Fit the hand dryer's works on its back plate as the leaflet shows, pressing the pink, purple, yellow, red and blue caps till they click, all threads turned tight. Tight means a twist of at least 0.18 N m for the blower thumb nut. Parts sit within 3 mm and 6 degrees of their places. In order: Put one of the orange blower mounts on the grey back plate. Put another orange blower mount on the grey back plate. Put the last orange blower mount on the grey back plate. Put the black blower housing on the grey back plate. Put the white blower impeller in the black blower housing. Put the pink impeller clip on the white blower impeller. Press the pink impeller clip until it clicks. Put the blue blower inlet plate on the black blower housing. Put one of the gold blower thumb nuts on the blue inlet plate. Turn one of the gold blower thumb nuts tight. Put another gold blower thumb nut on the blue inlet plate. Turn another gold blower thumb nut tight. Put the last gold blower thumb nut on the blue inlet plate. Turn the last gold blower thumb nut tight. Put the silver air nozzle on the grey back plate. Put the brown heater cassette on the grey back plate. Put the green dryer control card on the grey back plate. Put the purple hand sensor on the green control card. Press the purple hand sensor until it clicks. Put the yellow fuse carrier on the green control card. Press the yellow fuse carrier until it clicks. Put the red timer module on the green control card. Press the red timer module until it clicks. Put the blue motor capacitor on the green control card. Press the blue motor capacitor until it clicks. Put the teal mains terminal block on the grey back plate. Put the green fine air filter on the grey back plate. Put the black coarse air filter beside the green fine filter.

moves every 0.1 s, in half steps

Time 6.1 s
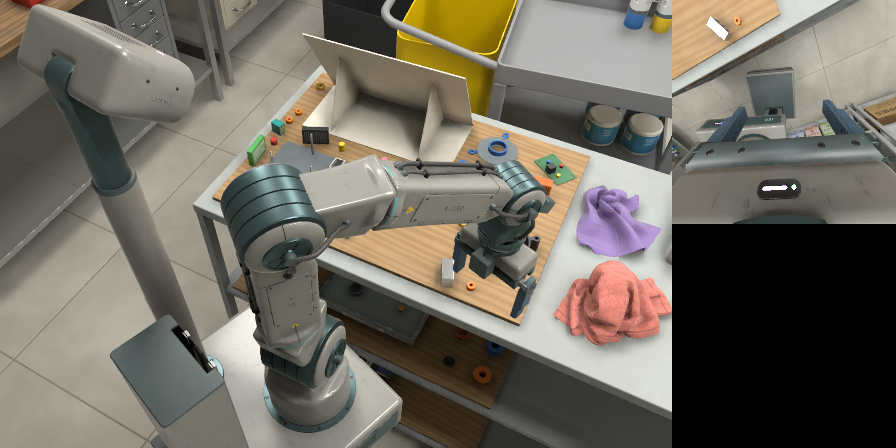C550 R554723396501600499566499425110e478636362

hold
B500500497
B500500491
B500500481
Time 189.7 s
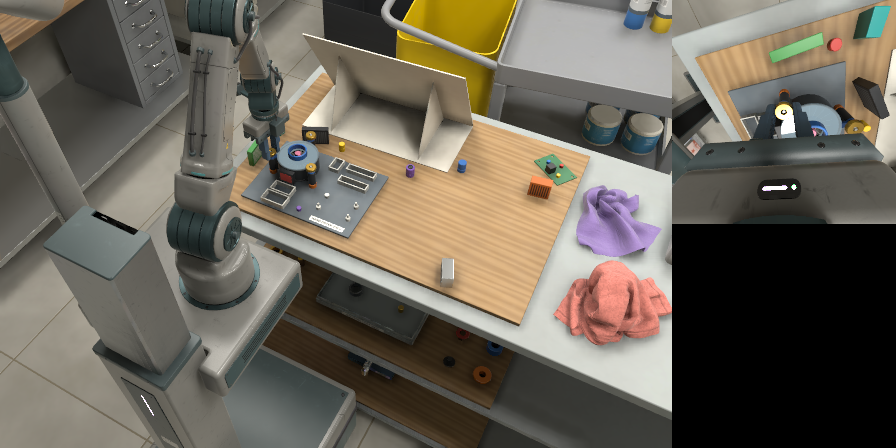C550 R451778537500600500569500573025e447648486

R498500502500610500500
R498500502500608500500
R498500502502608500500
R498500502500610500500e460500507
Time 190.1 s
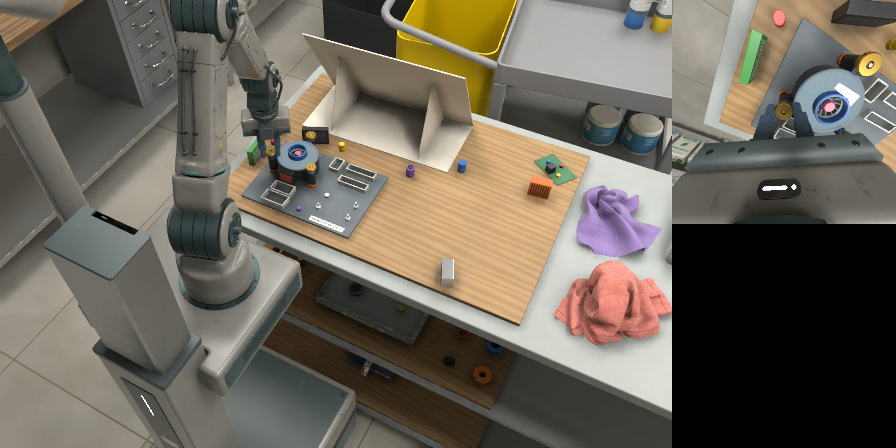C550 R451778537500600500600500509025e441647487

R500500502500610500500
R500500502500608500500
R500500502500608500500
R500500502500608500500
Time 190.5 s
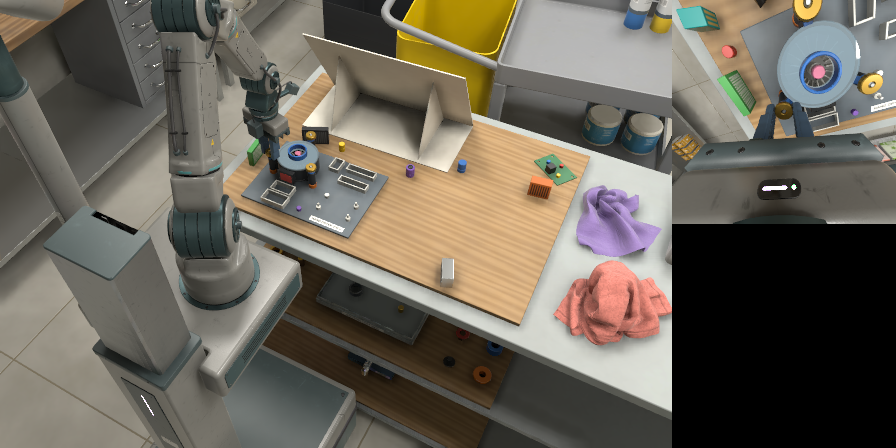C550 R450778537500600500567500425025e433648488

R500500502500610500500
R500500502500610500500
R500500502500608498500
R500500502500608498500
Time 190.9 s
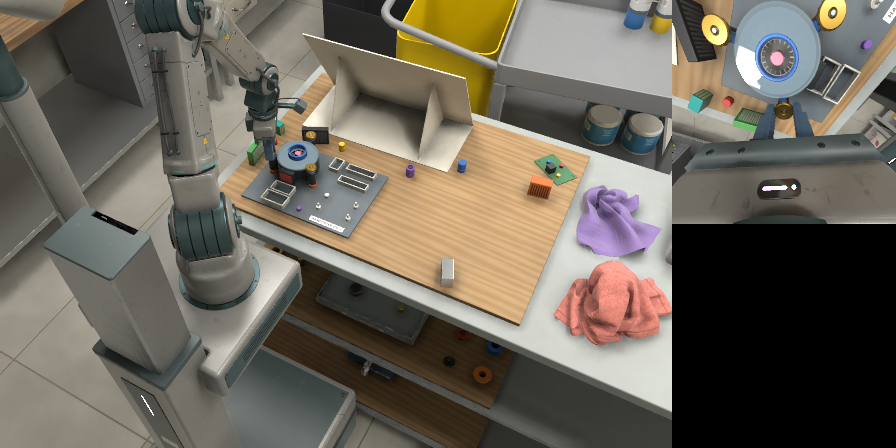C550 R450778537500600500500500400025e426649490

R500500500500610500500
R500500500500610500500
R500500500500608500500
R500500500500608500500
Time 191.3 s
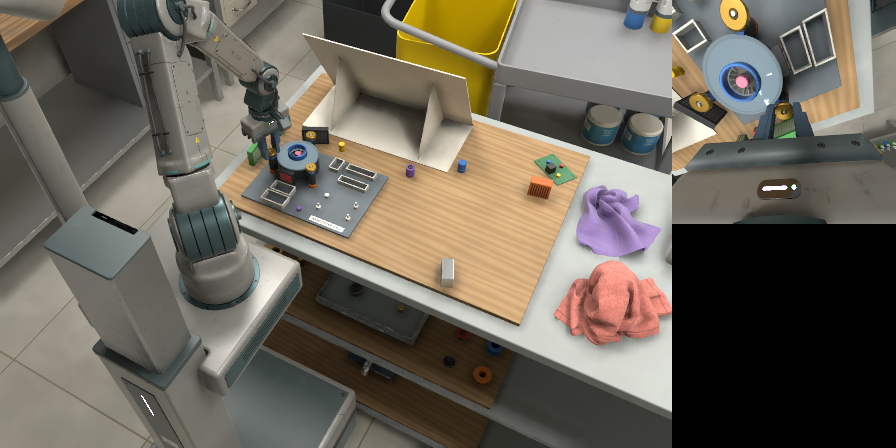C550 R450778537500600500426500432025e418651492

R500500500500610500500
R500500500500610500500
R500500500500608500500
R500500500500600500500
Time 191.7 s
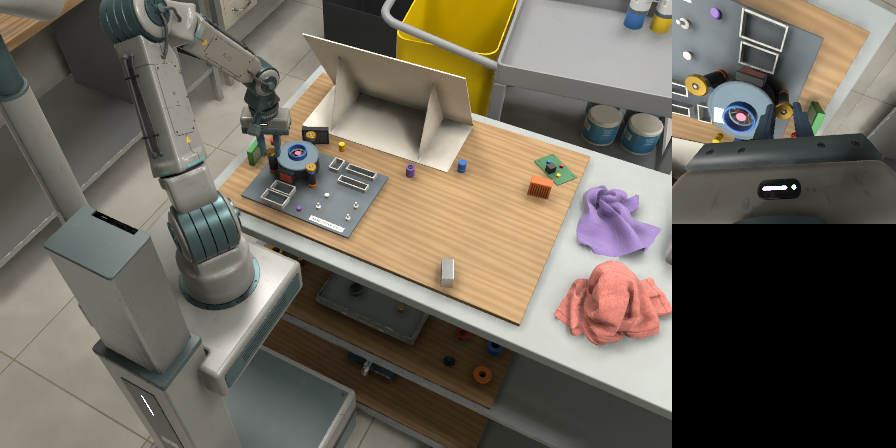C550 R451778537500600500402500518025e409655494

R500500500500588500500e458522511
R498500500500562500500
R498500500500528500500
hold
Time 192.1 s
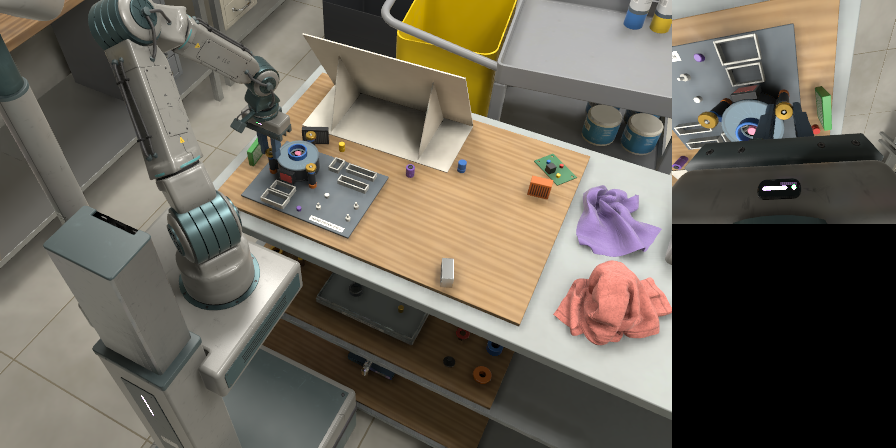C550 R451778537500600500415500553025e403658495

R498500500500500500500
hold
R498500500500498500511
hold
hold
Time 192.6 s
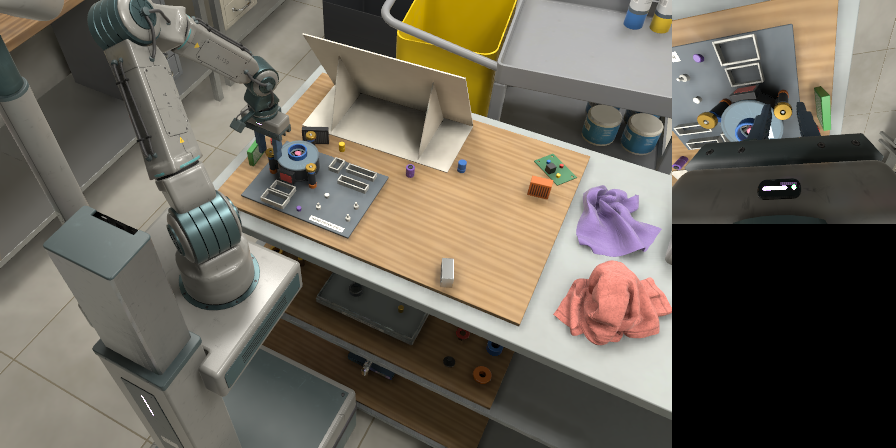C550 R450778537500600500415500553036e403658495

hold
R502500498500482500500
R500500498500452500500
R500500500500424500500
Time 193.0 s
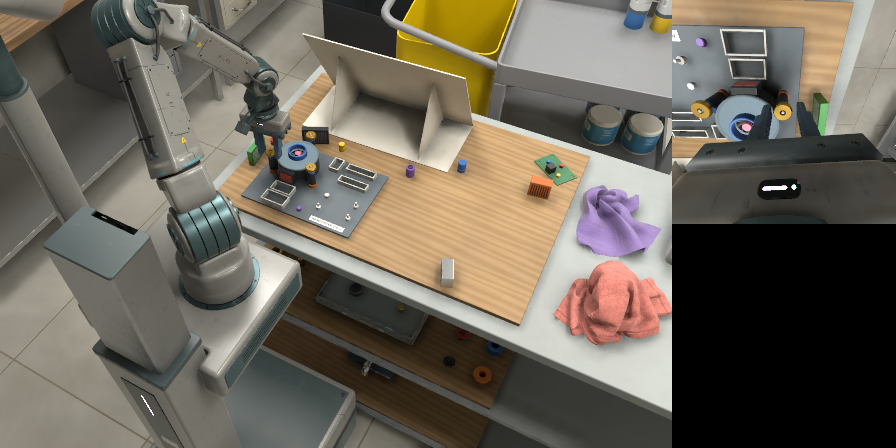C550 R450778537500600500405500531036e405657495

R502500500500404500500
R502500500500394500500
R500498500500392500500
R500498500500392500500
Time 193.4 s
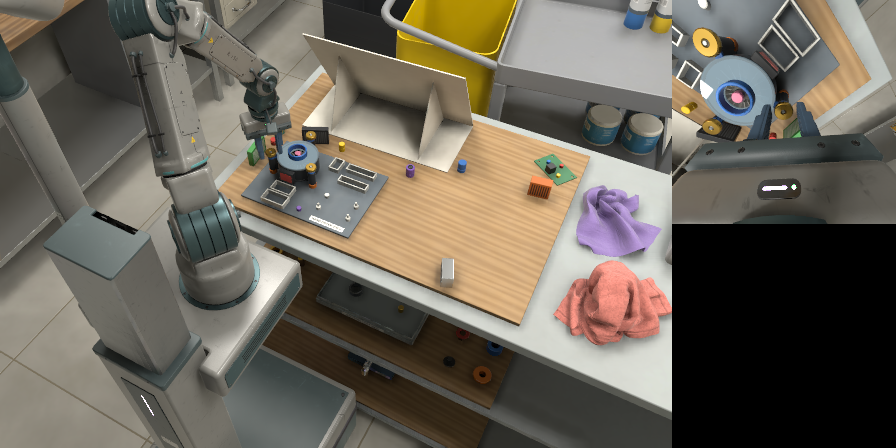C550 R450778537500600500412500453036e414652493

R500500500500390500500
R500500500500390500500
R500500500500392500500
R500500500500392500500
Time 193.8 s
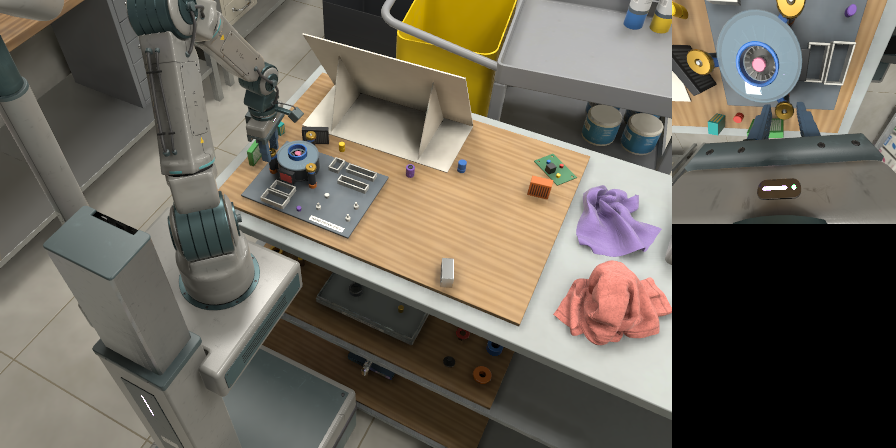C550 R450778537500600500475500403036e423650491

R500500498500390500500
R500500500500390500500
R500498500498392500500
R502500500498392500500
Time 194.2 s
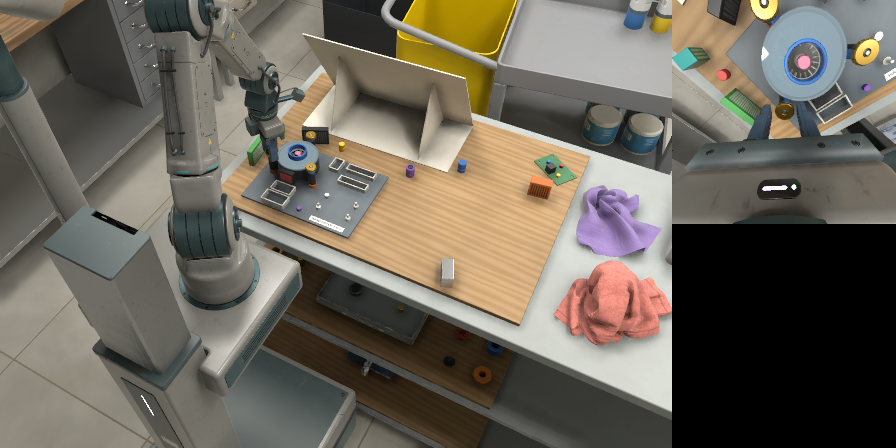C550 R450778537500600500555500416036e430648489

R500500500500390500500
R500500500500390500500
R500500500500392500500
R500500500500392500500
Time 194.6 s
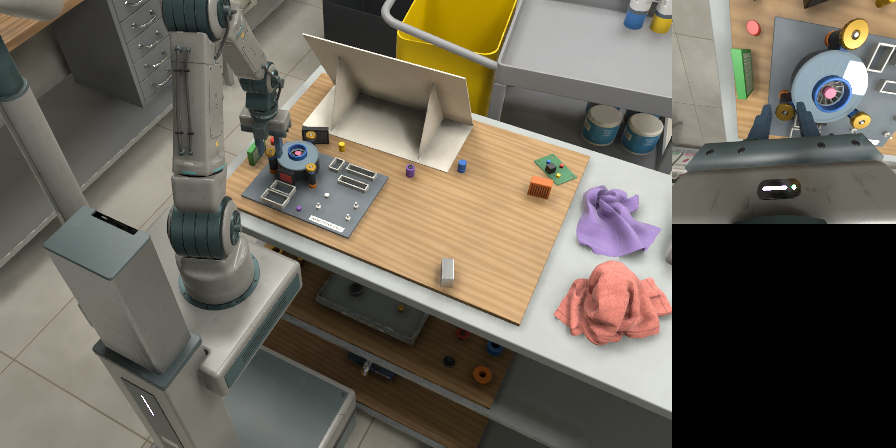C550 R450778537500600500597500474036e437648488

R500500498500390500500
R500500498500390500500
R502500500498392500500e526500495
R502500500498392500500
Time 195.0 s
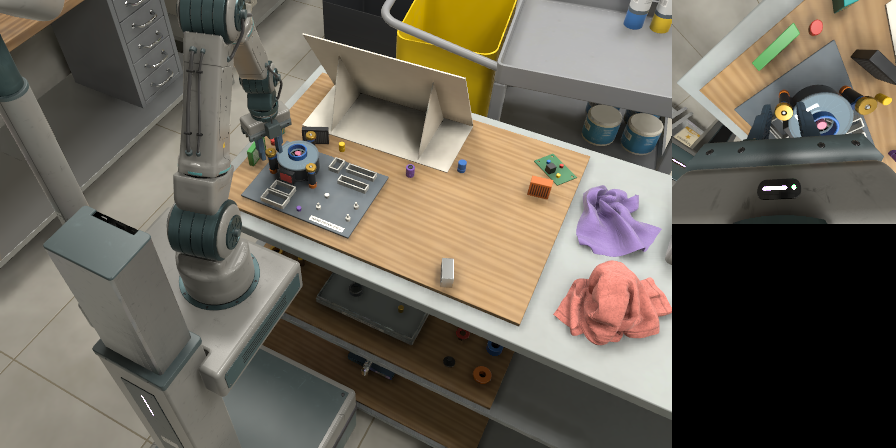C550 R451778537500600500578500562036e444648486

R500500500500392500500
R500500500500390500500
R500500500500390500500
R500500500500392500500
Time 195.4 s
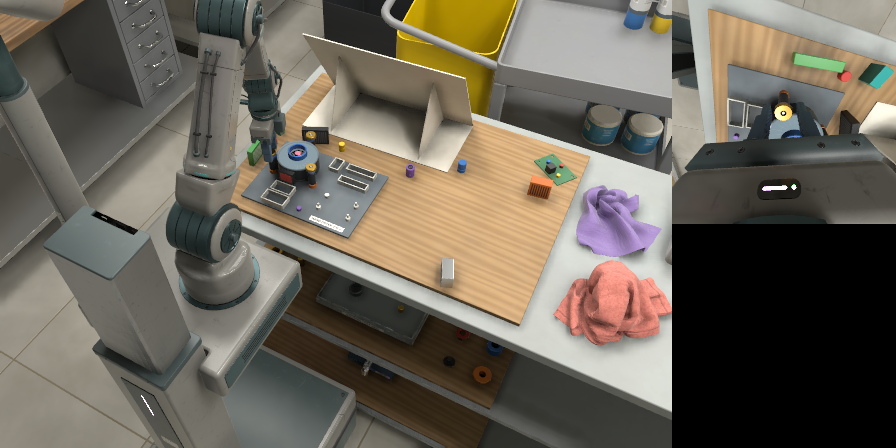C550 R451778537501600500506500600036e451648485

R500500498500392500500
R500500500500390500500
R500500500500390500500
R500500500500392500500
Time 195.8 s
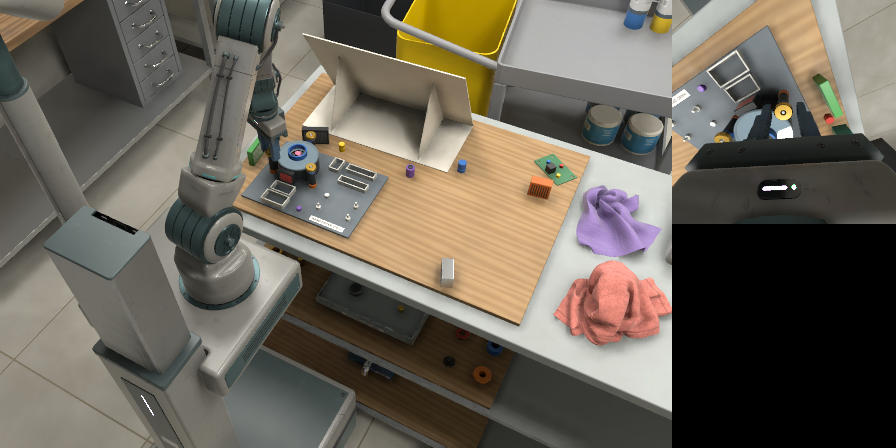C550 R451778537501600501431500572036e459650483

R500500500500392500500e534510495
R500500500500398500500
R500500500500412500500
R500500500498438500500
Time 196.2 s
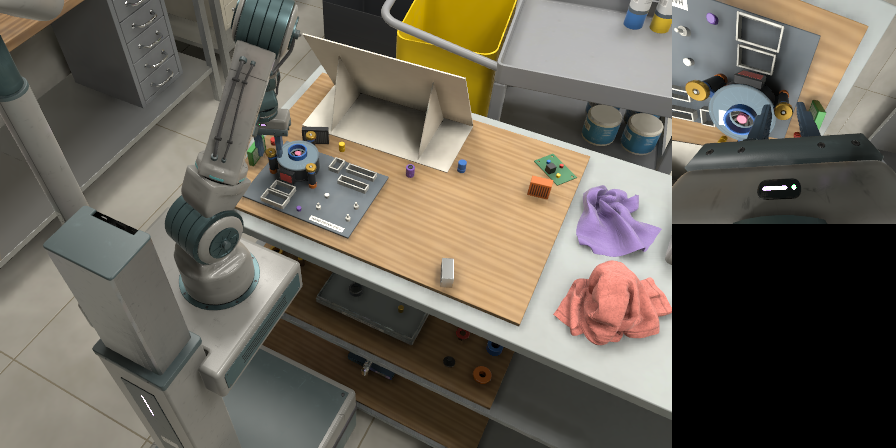C550 R451778537501600501400501509036e466652482

R500500500500472500500
R500500500
hold
hold
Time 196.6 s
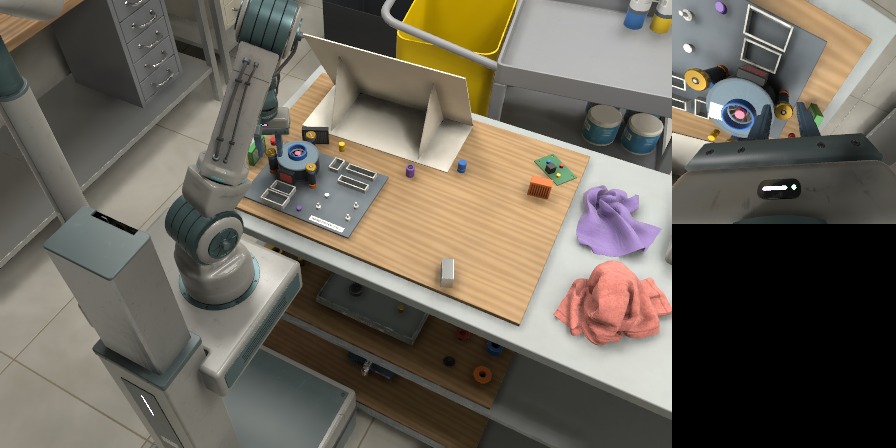C550 R451778537501600501400501502036e467652482

R500500500500500500474
hold
hold
hold
R500500500500506502500
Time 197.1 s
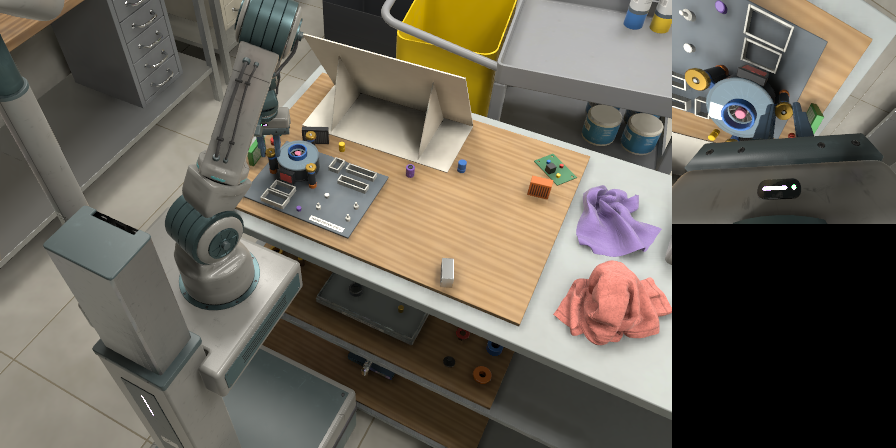C550 R451778537501600501400501502024e467652482

R500500500500534502500
R500500500500566500500
R500500500500590500500
R500500500500602500500
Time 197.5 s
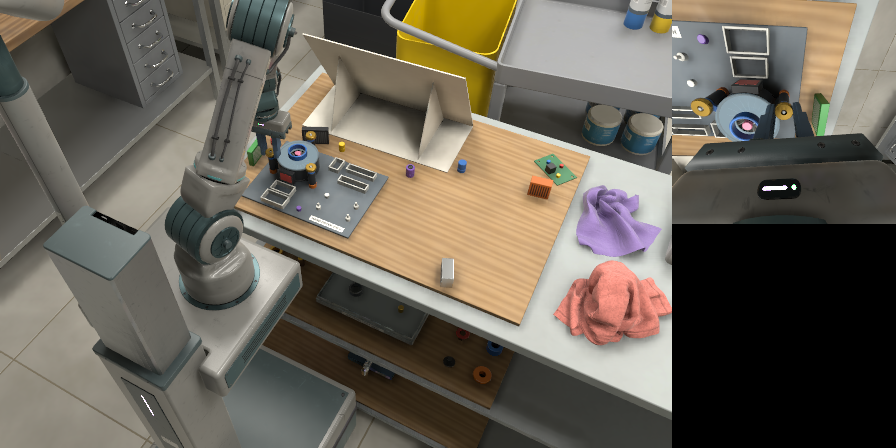C550 R451778537500600501411500545024e463651483

R500500500500608500500
R498500500500610500500
R498500500500608500500
R498500500500608500500
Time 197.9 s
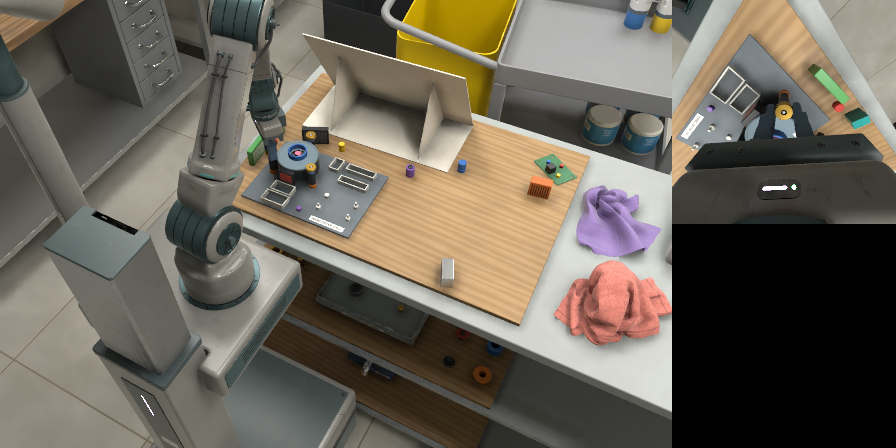C550 R451778537500600500472500596024e455649484

R498500500500608500500
R498500500500610500500
R498500500500610500500e462496507
R498500502500608500500
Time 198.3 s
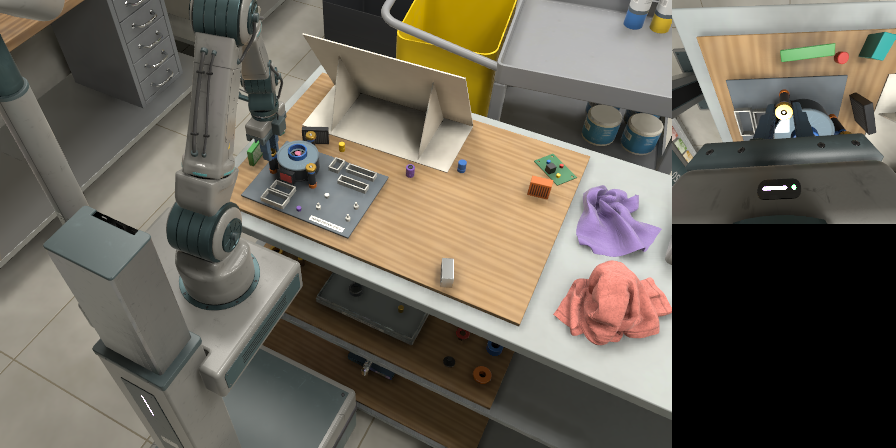C550 R451778537500600500552500585024e448648486

R498500502500608500500
R498500502502608500500
R500500502502610500500
R500500502500610500500
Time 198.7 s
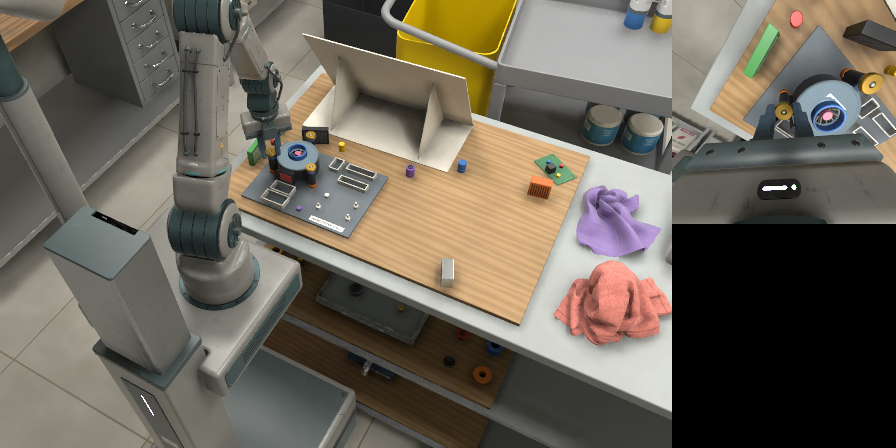C550 R451778537500600500598500519024e441648487

R500500502500608500500
R500500502500608500500
R500500502500610500500
R500500502500610500500
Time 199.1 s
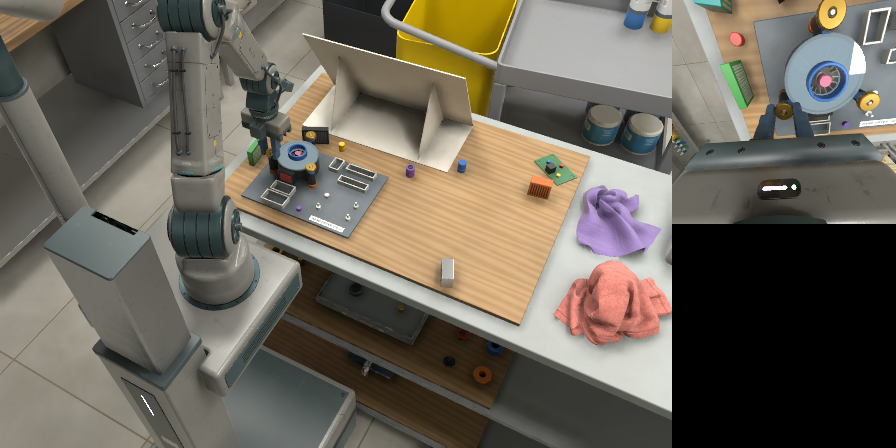C550 R450778537500600500586500449024e435648488

R500500502500608500500
R500500502500608500500
R500500502500610498500e458506509
R500500502500610498500
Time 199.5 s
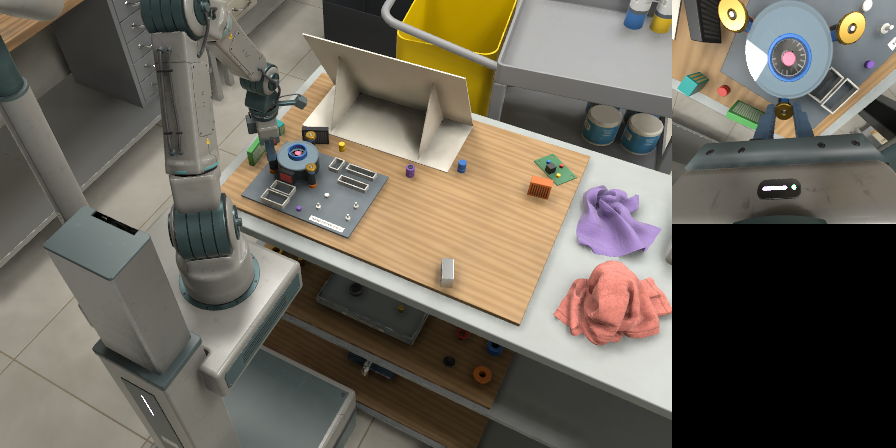C550 R450778537500600500510500401024e427649490

R500500500500608500500
R500500500500608500500
R500500500500610500500
R500500500500610500500
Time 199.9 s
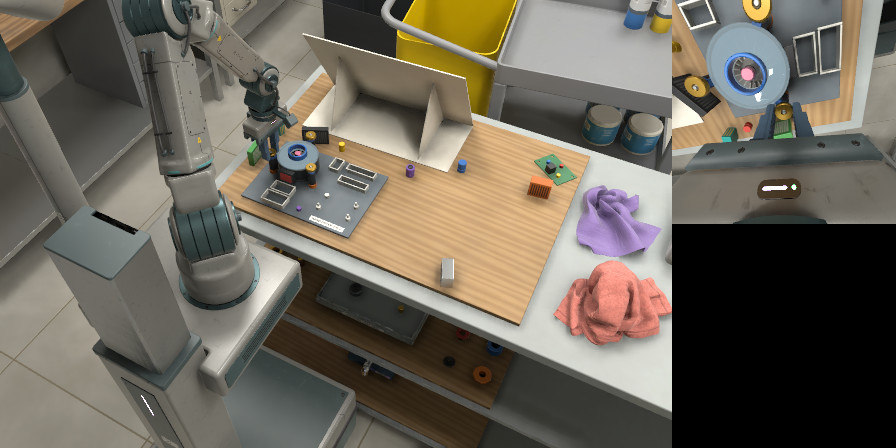C550 R450779537500600500434500425024e419651492

R500500500500608500500
R500500500500608500500
R500500500500608500500e450520511
R500500500500606500500
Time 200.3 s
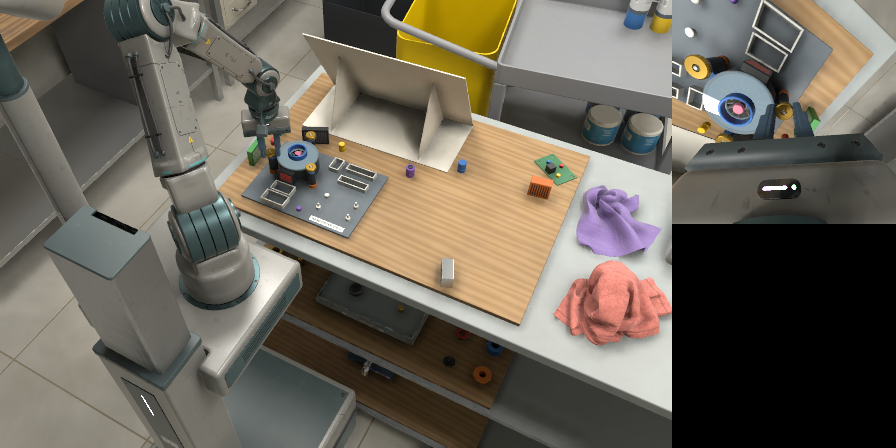C550 R450779537500600500400500498024e410654494

R500500500500596500500
R500500500500578500500
R500500500500546500500
hold
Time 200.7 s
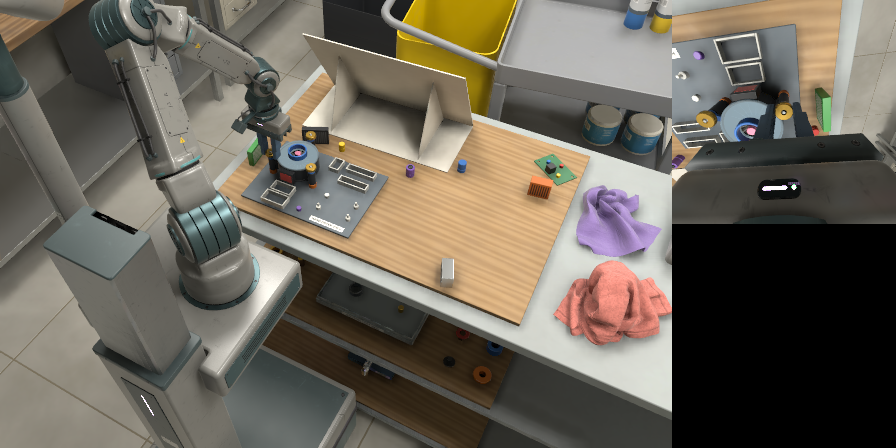C550 R451779537500600500414500551024e403658496

hold
hold
R498500500500500500512
hold
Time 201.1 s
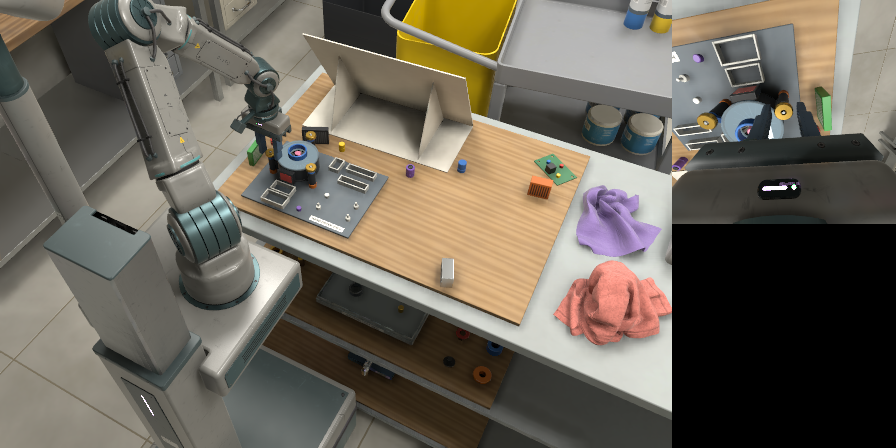C550 R450779537500600500415500553036e403658496

hold
hold
R502500500500482500500
R500500500500452500500
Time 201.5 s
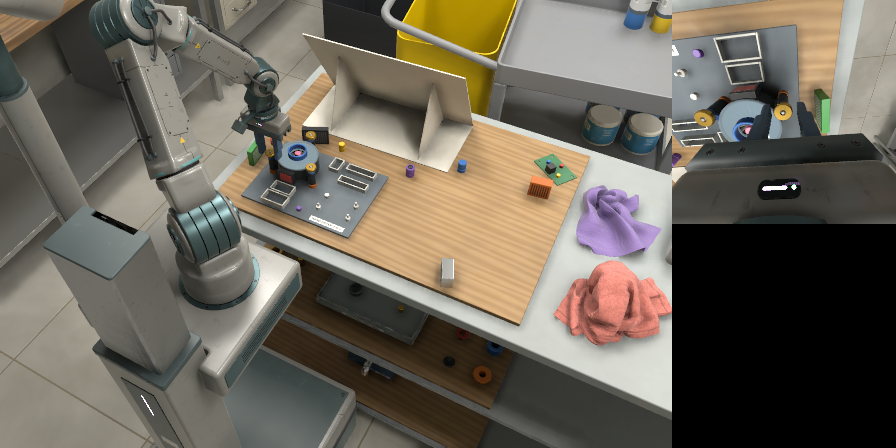C550 R450779537500600500410500544036e404658495

R502500500500424500500
R502500498500404500500
R500498500500394500500
R500498500500390500500
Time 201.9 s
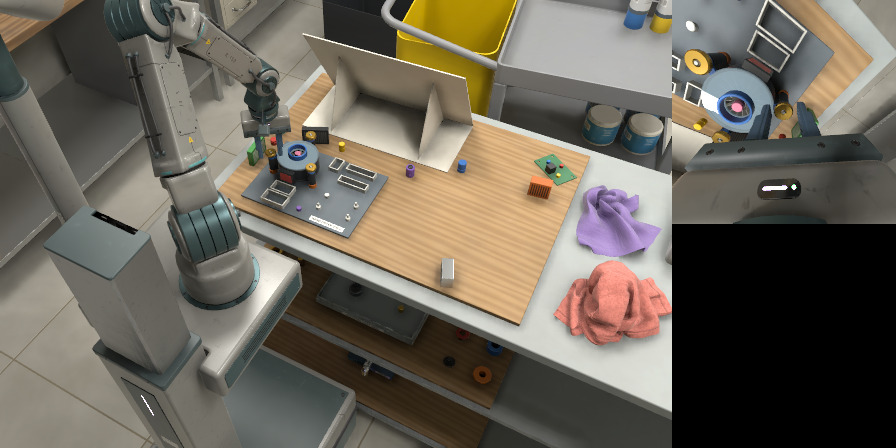C550 R450779537500600500404500472036e412654493

R500500500500390500500
R500500500500392500500
R500500500500392500500
R500500498500390500500
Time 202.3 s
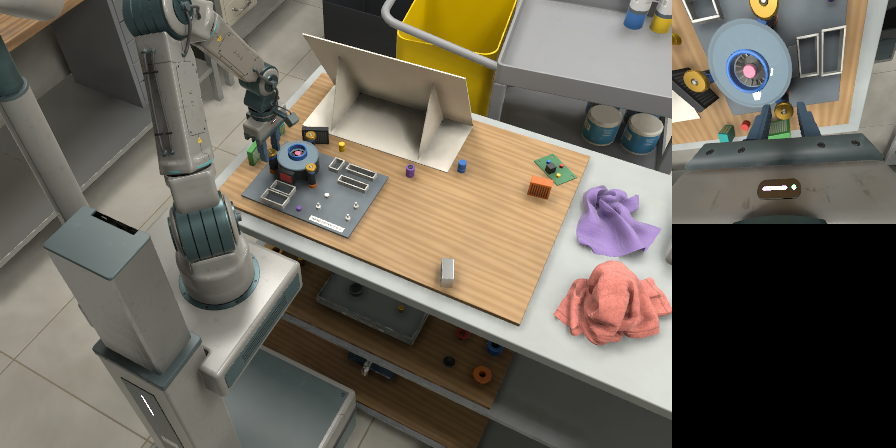C550 R450779537500600500456500410036e421651491

R502500500500390500500
R500498500500390500500
R500500500500392500500
R500500500500392500500
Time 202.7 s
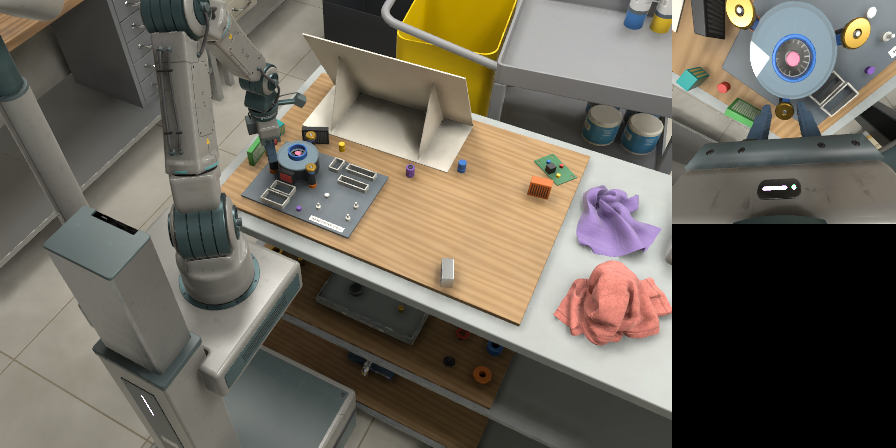C550 R450779537500600500537500407036e428649490

R500500500500390500500
R500500500500390500500
R500500498500392500500
R500500500498392500500
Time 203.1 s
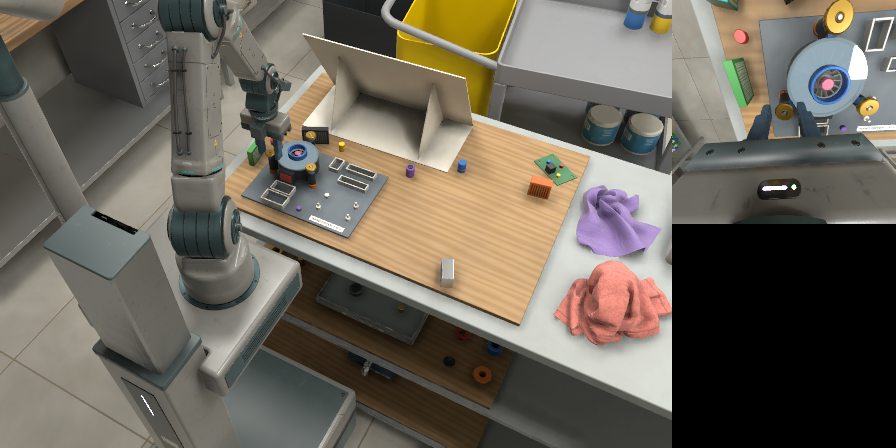C550 R450779537500600501593500464036e436648488

R502498500498390500500
R500500500500390500500
R500500500500392500500
R500500500500392500500
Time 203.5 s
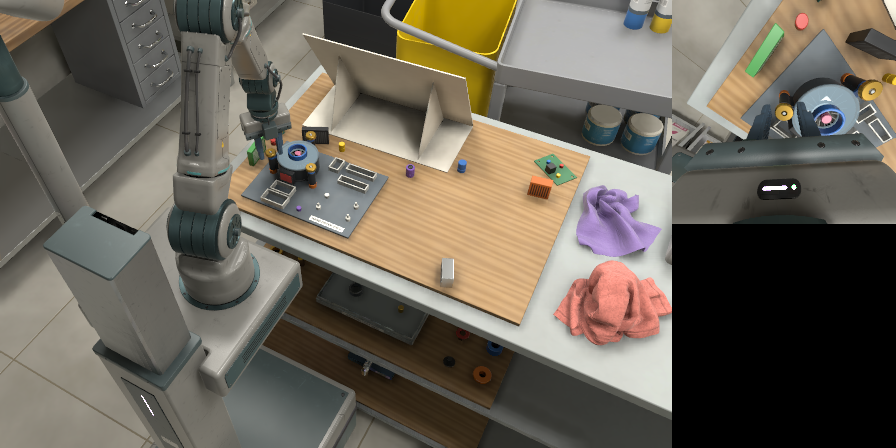C550 R450778537500600500589500545036e443648487

R500500500500390500500e526500495
R500500498500390500500
R500500498500392500500
R502500500500392500500
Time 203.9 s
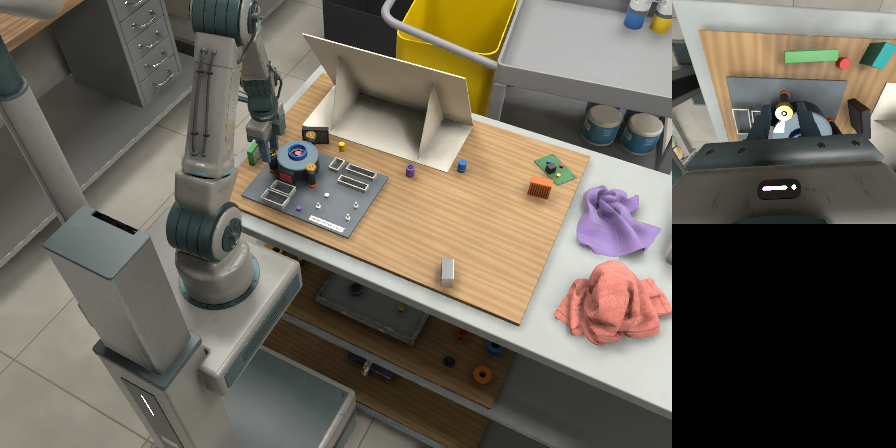C550 R451778537500600500527499596036e449648486

R500500500500390500500
R500500500500390500500
R500500500500392500500
R500500500500392500500
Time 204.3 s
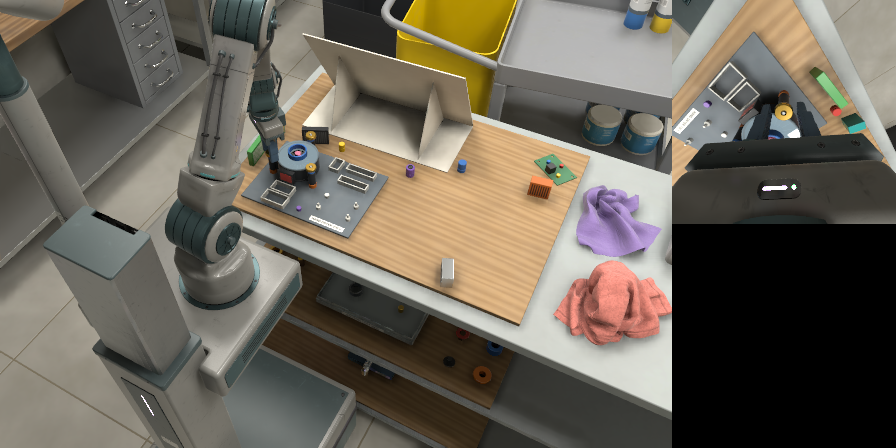C550 R451778537500600501456500590036e457649484

R500500500500390500500
R500500500500390500500
R502500500500398500500e530510493
R500500500500412500500
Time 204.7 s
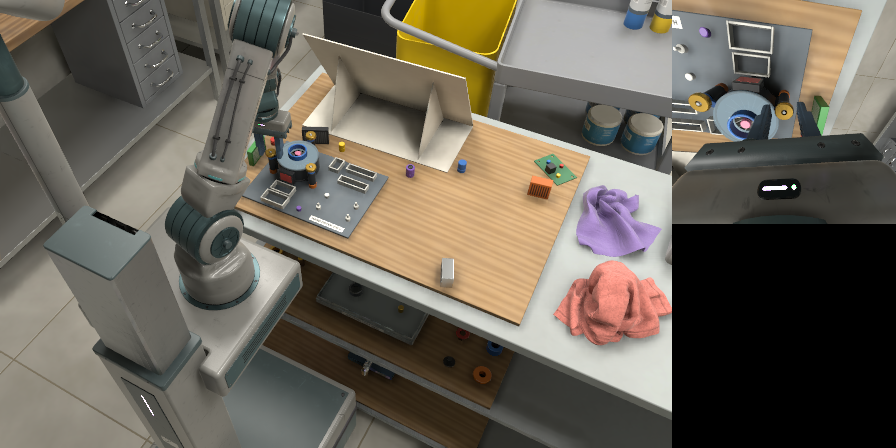C550 R451778537500600501402500521036e465651483

R498500500500438500500
R500500500500472500500
hold
R500500500
hold
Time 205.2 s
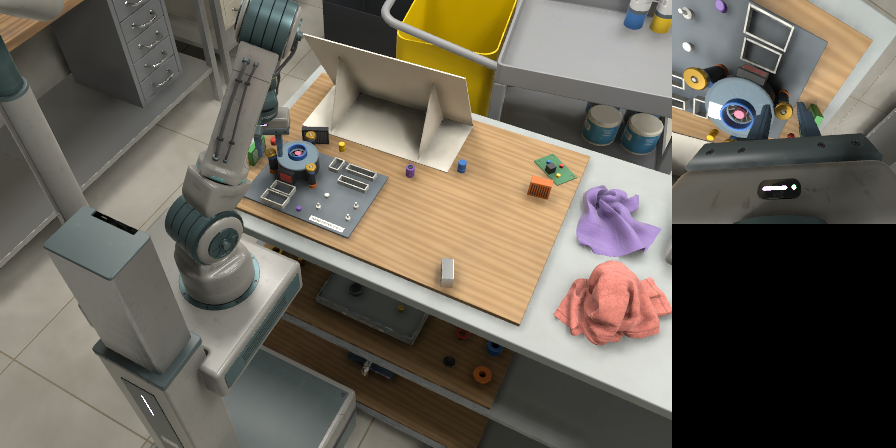C550 R451778537500600501400500501036e467652482

hold
R500500500500500500474
hold
hold
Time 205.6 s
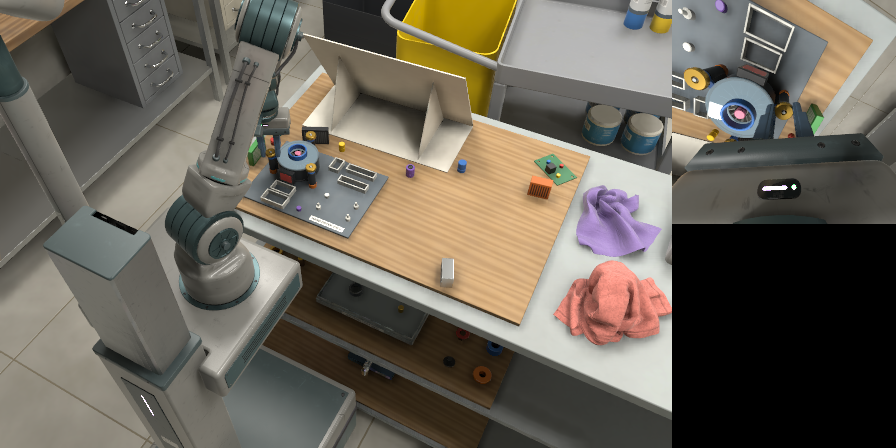C550 R451778537500600501400500501024e467653482

hold
R500500500500518500500
R500500500500550500500
R500500500500580500500
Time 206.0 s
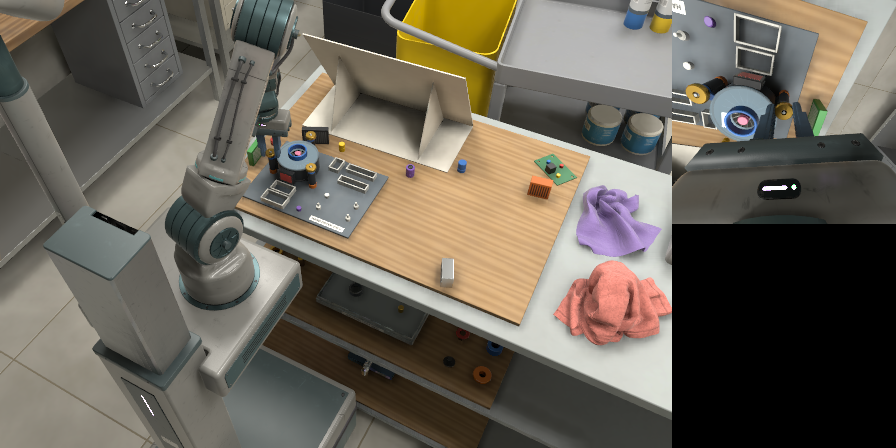C550 R451778537500600501404500527024e465652483

R500500500500598500500
R500500500500606500500
R498500500500608500500
R498500500500610500500
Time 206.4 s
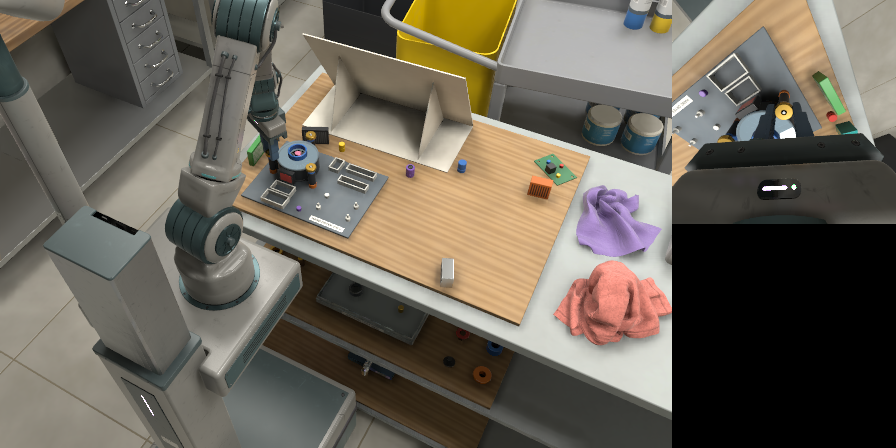C550 R451778537500600500452500588024e458650484

R498500500500610500500
R498500500500608500500
R498500500500608500500
R498500500500610500500
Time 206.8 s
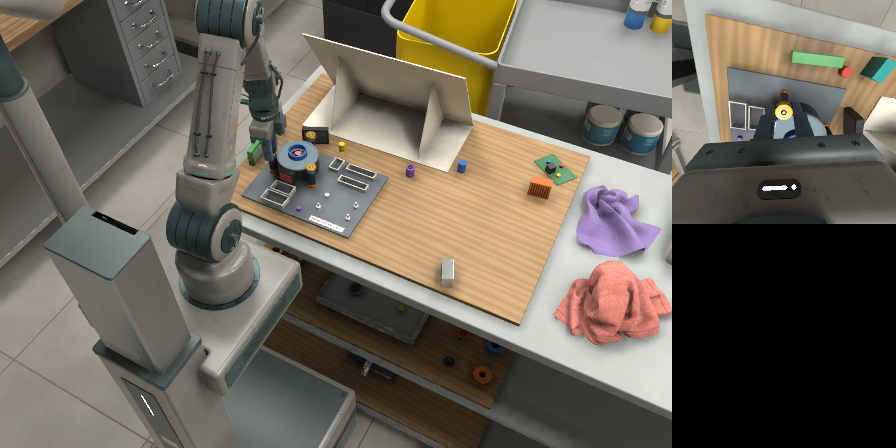C550 R451778537500600500523500597024e451648485

R498500500500610500500
R498500502502608500500
R498500502500608500500
R498500502500610500500
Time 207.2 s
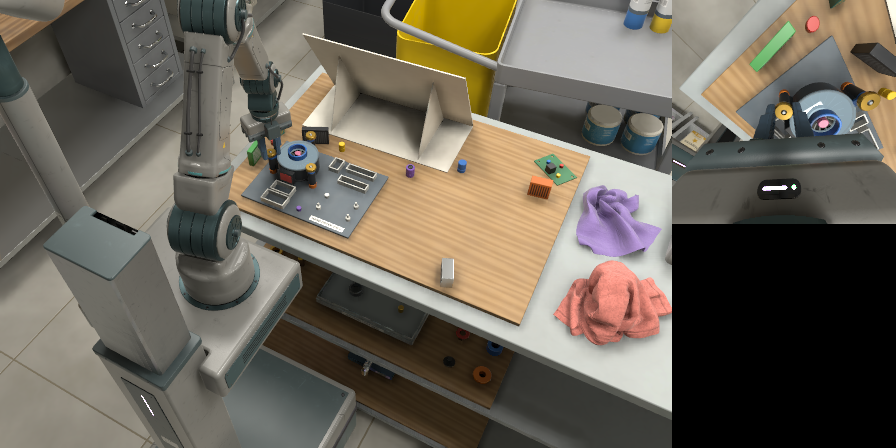C550 R451779537500600500592500540024e444648486

R498500502500610500500
R500500502502608500500e462500507
R500500502502608500500
R500500502500610500500
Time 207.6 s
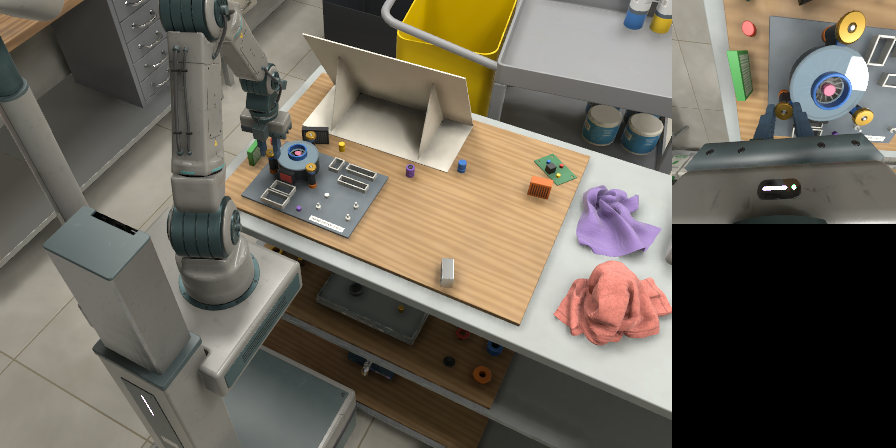C550 R450779537500600500591500459024e436648488

R500500502500610500500
R500500502500608500500
R500500502500608500500
R500500502500610500500
